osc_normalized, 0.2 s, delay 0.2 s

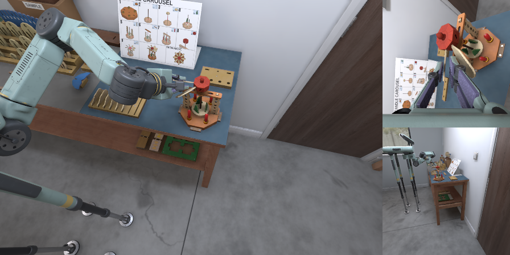R 533 -484 1054, 72 -30 -62, -67 -12 -73, 14. Base. Camera 89 -627 1541, 50 12 -86, 24 -97 0

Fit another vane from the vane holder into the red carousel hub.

[0.000, 0.000, 0.000, 0.000, 0.000, 0.000, 0.77, 0.000, 0.000, 0.000]
